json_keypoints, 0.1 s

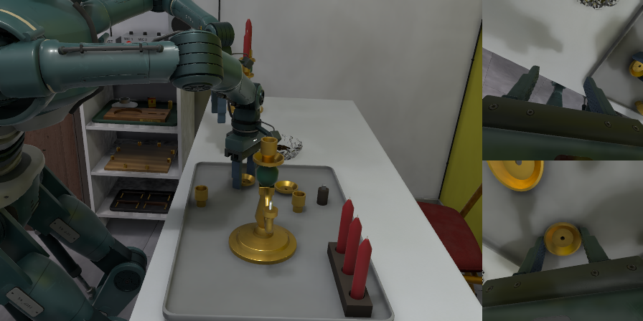R 471 41 21, 0 0 -100, -57 -82 0, 55. L 412 232 122, 0 0 -100, 18 -98 0, 74. Base. Camera 372 -948 519, 8 91 -41, 100 -7 4
{"right": {"points": [470.7, 40.5, 140.7, 492.3, 71.2, 20.7, 449.3, 9.8, 20.7]}, "left": {"points": [412.2, 231.6, 242.1, 420.7, 185.8, 121.9, 404.2, 278.5, 122.4]}, "base": [0.0, 0.0, 0.000]}

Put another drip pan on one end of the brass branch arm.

{"right": {"points": [470.1, 39.0, 143.2, 489.6, 67.6, 23.2, 450.8, 10.5, 23.2]}, "left": {"points": [414.5, 227.9, 242.1, 422.9, 182.2, 121.9, 406.4, 274.8, 122.4]}, "base": [0.1, -0.1, 0.000]}
